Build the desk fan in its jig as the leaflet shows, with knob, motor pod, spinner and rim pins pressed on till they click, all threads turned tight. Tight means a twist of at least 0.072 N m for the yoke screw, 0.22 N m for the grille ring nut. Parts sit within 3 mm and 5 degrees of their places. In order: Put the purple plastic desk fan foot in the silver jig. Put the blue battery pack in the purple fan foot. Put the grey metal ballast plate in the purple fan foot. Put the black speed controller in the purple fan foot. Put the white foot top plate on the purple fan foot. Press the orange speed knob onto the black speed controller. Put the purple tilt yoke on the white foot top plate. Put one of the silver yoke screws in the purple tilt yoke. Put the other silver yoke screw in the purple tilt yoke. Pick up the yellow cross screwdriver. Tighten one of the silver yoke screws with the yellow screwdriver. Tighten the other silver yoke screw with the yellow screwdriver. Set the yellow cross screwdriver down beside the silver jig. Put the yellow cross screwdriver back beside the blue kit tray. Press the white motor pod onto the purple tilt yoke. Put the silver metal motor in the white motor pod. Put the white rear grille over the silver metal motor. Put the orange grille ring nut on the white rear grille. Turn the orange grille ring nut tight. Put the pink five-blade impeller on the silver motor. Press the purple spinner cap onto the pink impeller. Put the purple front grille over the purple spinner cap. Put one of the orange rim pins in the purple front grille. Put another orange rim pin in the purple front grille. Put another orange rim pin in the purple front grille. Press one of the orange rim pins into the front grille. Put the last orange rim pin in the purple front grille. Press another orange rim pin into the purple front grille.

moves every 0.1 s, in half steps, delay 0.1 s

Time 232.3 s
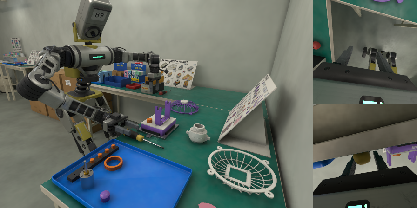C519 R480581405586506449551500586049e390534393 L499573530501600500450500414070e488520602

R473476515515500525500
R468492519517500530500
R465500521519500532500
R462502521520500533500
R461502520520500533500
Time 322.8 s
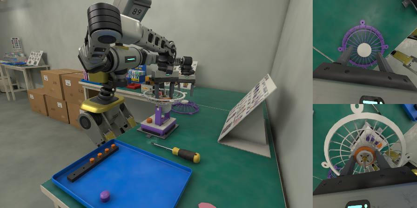C519 R512556427500600500407500465057e467487373 L550572500500597474400500500070e529524584

R500500500500506500500
R500500500500506500500
R500500500500506500500
R500500500500508500500
R500500500500508500500
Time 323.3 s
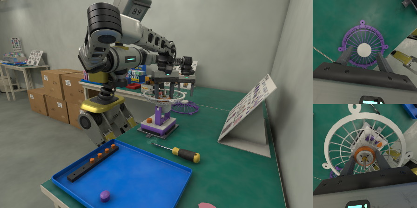C519 R512556427500600500405500468057e466487373 L550572500500597474400500500070e529524584

R501500501500508500500
R500500500500500500500
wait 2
R500500500500498500500
hold
R500500500500498500510
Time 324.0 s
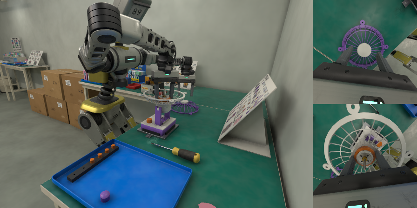C519 R512556427500600500405500470057e466487373 L550572500500597474400500500070e529524584

R500500500500498500509
hold
hold
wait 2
R500480500
R500454500
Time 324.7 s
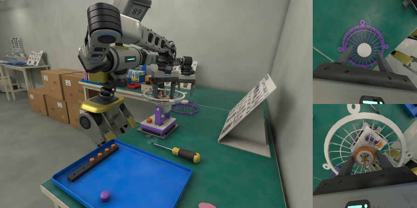C519 R512554427500600500405500469066e466486373 L550572500500597474400500500070e529524584

R501426501
R503410494
R508424463496498499500
R515452428492498497483e466490489
R522488404489498497500
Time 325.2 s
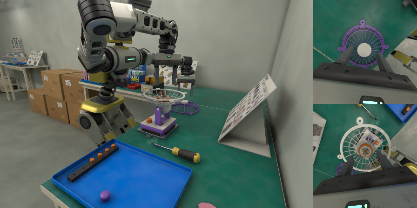C519 R513536419501600497405500468050e460481372 L550572500500597474400500500070e529524584

R527514394487498496500
R525532390487498496500
R525536390486498494500
R527540391486498494500
R527542394486498494500e483524486
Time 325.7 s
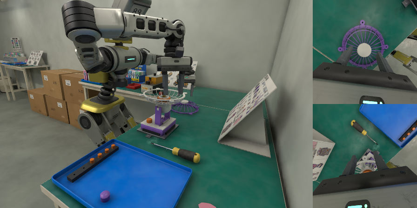C519 R520543391505599486406500466049e453489365 L550572500500597474400500500070e529524584

R525546392486498494500e486520489
R524546394486498494500
R525548395487498496500
R525548395487498496500
R525548395486498494500
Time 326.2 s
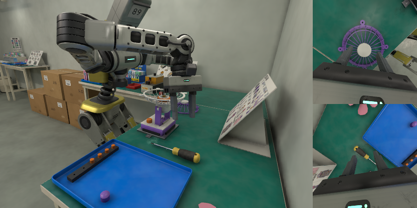C519 R526555362509596475407500464049e451496363 L550572500500597474400500500070e529524584

R525548395487498493500
R527548397487496493500e513520499
R527546397486496494500
R528544395486498494500
R528546395487498493500
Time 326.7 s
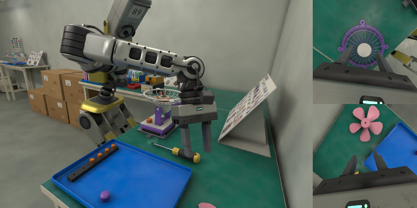C519 R532567334514592464407499462049e455502362 L550572500500597474400500500070e529524584

R528548395487498493500
R527546400487496493500
R525540409489498494500
R522534424490498496500
R517524449493498496500
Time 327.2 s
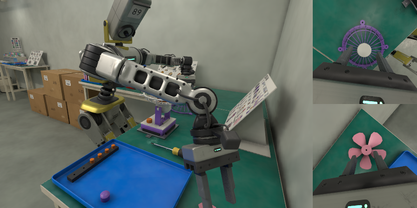C519 R538579309518588456408499461049e466514365 L550572500500597474400500500070e529524584

R511514469494498497500
R507506487
R506502497499500499500
hold
R500500500
hold
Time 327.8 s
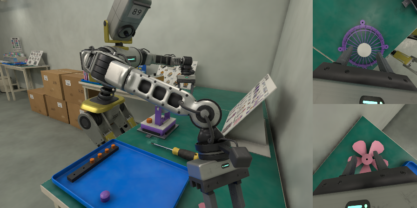C519 R539581305520587454408500460049e469517367 L550572500500597474400500500070e529524584

hold
R497520503
R496538504e504510501
R496542501
R499532501
R500522500
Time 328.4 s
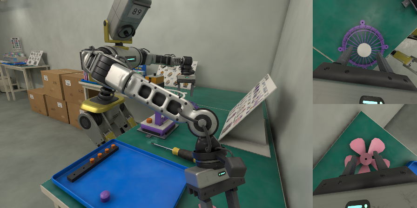C519 R539587305519587454408500460049e470519368 L550572500500597474400500500070e529524584

R501514501
hold
hold
hold
R500500500500500500460
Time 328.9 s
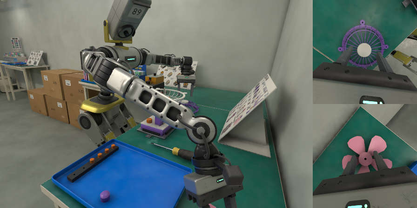C519 R539590305520587454408500460049e470521368 L550572500500597474400500500070e529524584

R500500500500500500460
R500500500500500500462
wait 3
R500490500
R499474501
R499446510
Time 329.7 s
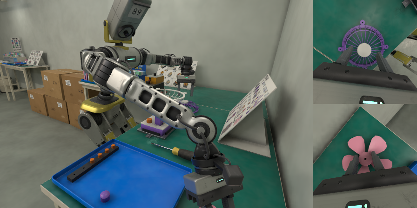C519 R539588305520587454408500460038e469519367 L550572500500597474400500500070e529524584

R494426525
R487424552
R482436575e443442480
R479444586e449448486
R479446589e455466489
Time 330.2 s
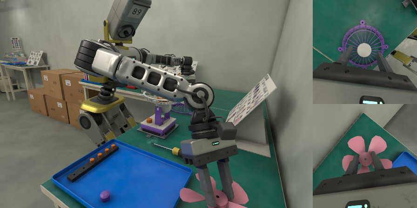C519 R536571318520586453408500460038e456505362 L550572500500597474400500500070e529524584

R479446589e459482490
R480446591e466482494
R480446591e476476499
R480446591
R479446589
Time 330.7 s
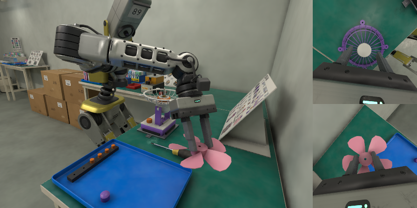C519 R531556342520586453408500460038e448499361 L550572500500597474400500500070e529524584

R480446591
R480446591
R480448591e507466513
R480448591
R480450593
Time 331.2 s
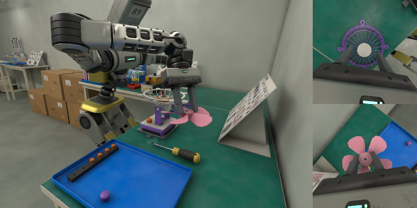C519 R525542366520586453408500460038e448491363 L550572500500597474400500500070e529524584

R479458598e521454524
R479466600e526452528
R478470602e531458531
R478474602e535462532
R478480605e541462538
